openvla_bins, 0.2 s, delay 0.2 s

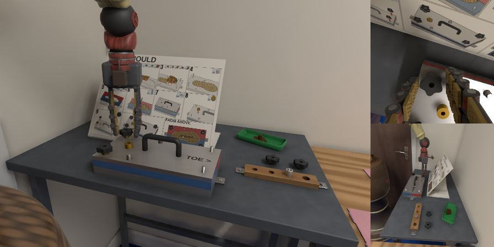R -165 13 632, -3 94 35, 100 1 6, 44. Camera 320, 3 -94 -35

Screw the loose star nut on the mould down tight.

128 128 128 130 106 119 85
